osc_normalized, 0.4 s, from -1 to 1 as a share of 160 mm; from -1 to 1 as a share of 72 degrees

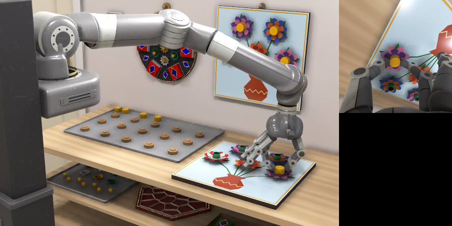R 625 -386 857, -2 3 -100, -64 77 4, 27, tips 0 -28 176, 30 111 167, 0 23 178, -30 116 164. Base. Camera -680 -1134 1527, 69 65 -32, 69 -72 1

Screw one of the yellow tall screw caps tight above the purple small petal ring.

[-0.002, 0.000, 0.024, 0.000, 0.000, 0.215, 0.58, 0.000, -0.037, 0.000, 0.000, 0.000, 0.000, 0.000, 0.032, 0.008, 0.000, 0.000, 0.000, 0.000, 0.000, 0.000]
